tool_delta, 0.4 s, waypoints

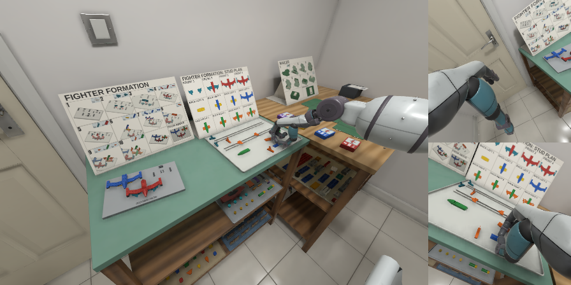R 296 439 601, -16 99 -2, -58 -7 81, 0, tips 24 49 133, 27 67 136, 9 54 93. L -489 206 24, 0 100 0, 55 0 -83, 119, tips 22 14 152, 30 -130 154, 6 -130 154. Base. Head -34 36. Camera 450, 0 58 81, 100 0 0

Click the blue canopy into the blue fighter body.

R500500500t501501499i501498499m500499495 L500500500 B500500500 E501500
